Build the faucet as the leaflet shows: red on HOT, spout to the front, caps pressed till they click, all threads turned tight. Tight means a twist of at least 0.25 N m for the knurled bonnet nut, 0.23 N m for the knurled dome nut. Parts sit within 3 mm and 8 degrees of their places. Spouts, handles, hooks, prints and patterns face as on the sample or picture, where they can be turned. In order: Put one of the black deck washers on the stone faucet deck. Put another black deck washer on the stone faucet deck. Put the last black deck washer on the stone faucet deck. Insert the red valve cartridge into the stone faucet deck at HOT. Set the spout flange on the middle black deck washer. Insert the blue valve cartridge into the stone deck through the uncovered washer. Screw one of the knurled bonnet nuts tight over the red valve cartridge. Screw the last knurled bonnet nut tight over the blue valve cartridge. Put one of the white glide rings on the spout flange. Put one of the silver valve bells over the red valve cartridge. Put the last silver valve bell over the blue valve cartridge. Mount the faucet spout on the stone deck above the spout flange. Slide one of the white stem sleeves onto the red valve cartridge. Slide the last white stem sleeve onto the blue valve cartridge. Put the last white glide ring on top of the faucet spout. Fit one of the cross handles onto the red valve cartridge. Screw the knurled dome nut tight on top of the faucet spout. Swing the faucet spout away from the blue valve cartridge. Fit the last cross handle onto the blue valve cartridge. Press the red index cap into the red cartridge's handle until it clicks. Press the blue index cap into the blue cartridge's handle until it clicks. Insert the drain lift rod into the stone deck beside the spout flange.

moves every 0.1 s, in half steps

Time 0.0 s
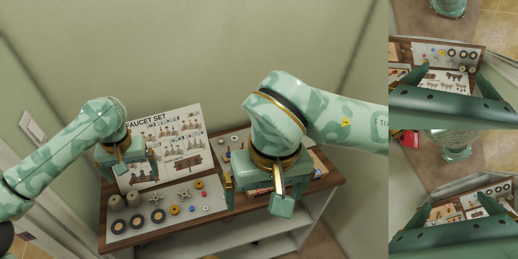C544 R520600302500600500401500490110e585573294 L444628339500600500400500490110e398591287

hold
hold
L502498501503500500500
L503498503504502501500
L505498507507502501500e503492497
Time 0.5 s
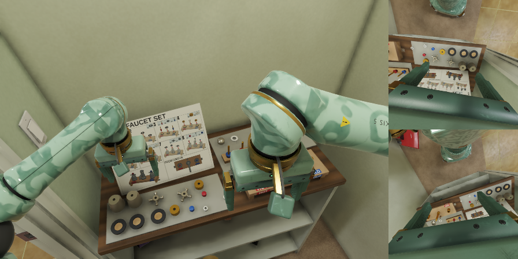C544 R520600302500600499401500490110e585574294 L445628340499600502400499491110e397591287

R500498497 L508498509510502501500e504488495
L509496514513504501500e501490493
L512496516516506500500e501490493
L514496520520508501500e502486491
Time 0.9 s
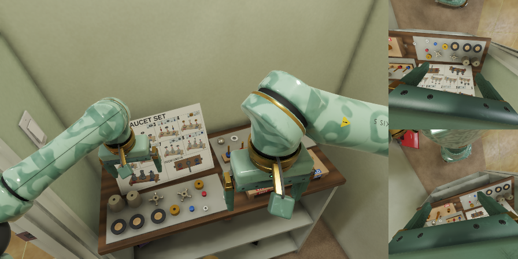C544 R519600302500600499401500490110e585573294 L447628343499599512400500494110e398588286

L516492527524512503500e501486490
L518488531528514501500e502482489
L521484534533518502500e502480486
L524480537536522505500e502480486
